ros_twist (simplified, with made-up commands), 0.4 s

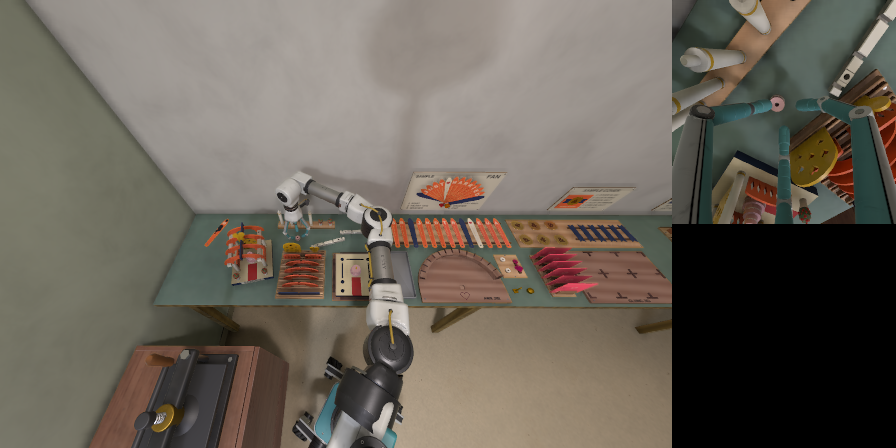R 602 -505 56, 0 1 -100, -71 70 1, 36, tips 0 -25 200, 21 12 199, -21 12 199. Base. Head -59 53. Camera 130 -74 965, 30 -51 -80, -86 -51 0

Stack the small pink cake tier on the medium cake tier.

twist: {linear: {x: 0.008, y: -0.001, z: -0.026}, angular: {x: 0.00, y: 0.01, z: 0.00}}
gripper: {position: 0.036}
thumb: {thumb_x: 0.000, thumb_y: 0.000, thumb_z: 0.000}
index: {index_x: 0.000, index_y: 0.000, index_z: 0.000}
middle: {middle_x: 0.000, middle_y: 0.000, middle_z: 0.000}
cmd_vel: {linear: {x: 0.000, y: 0.000}, angular: {z: 0.000}}
head: {pan: 0.00, tilt: 0.00}
